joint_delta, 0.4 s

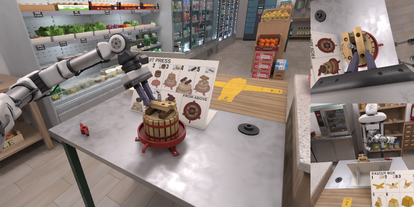R joints -54 86 71 112 73 84 28, 693 -100 178, 3 -47 -88, -100 -4 -1, 21. Torso joints 585. Camera 241 -484 449, 71 56 -43, 59 -80 -7

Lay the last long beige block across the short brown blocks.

R495488515508514491503488
